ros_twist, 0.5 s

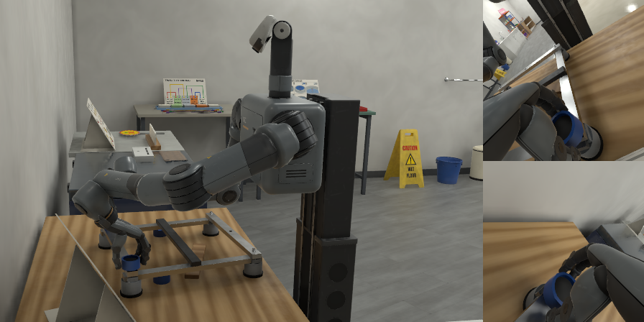R 524 -383 97, -1 0 -100, 48 -88 0, 57, tips 16 10 124, 27 83 125, 6 83 125, -16 80 121. L 467 -7 96, 0 0 -100, 94 35 0, 55, tips 16 -11 123, 27 -82 124, 6 -82 125, -15 -78 121. Base. Camera 546 1445 712, -25 -94 -22, -97 25 3

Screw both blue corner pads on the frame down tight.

right_twist: {linear: {x: 0.001, y: 0.000, z: 0.004}, angular: {x: 0.00, y: 0.00, z: 1.97}}
right_gripper: {position: 0.058}
right_thumb: {thumb_x: 0.000, thumb_y: 0.000, thumb_z: 0.000}
right_index: {index_x: 0.000, index_y: 0.000, index_z: 0.000}
right_middle: {middle_x: 0.000, middle_y: 0.000, middle_z: 0.000}
right_ring: {ring_x: 0.000, ring_y: 0.000, ring_z: 0.000}
left_twist: {linear: {x: 0.000, y: 0.003, z: 0.002}, angular: {x: 0.01, y: 0.00, z: 1.90}}
left_gripper: {position: 0.058}
left_thumb: {thumb_x: 0.000, thumb_y: 0.000, thumb_z: 0.000}
left_index: {index_x: 0.000, index_y: 0.000, index_z: 0.000}
left_middle: {middle_x: 0.000, middle_y: 0.000, middle_z: 0.000}
left_ring: {ring_x: 0.000, ring_y: 0.000, ring_z: 0.000}
cmd_vel: {linear: {x: 0.000, y: 0.000}, angular: {z: 0.000}}
